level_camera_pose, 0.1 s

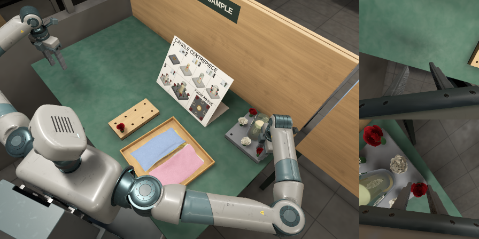R 388 1013 467, 0 100 0, -5 0 -100, 43. L -594 839 860, 0 100 0, 92 0 -39, 61. Base. Camera 1078, 1 84 54, 100 -1 0
R597753367500600500495500400043 L352710465500600500592500461061 B500500500

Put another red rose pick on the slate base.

R597755367500600500495500400041
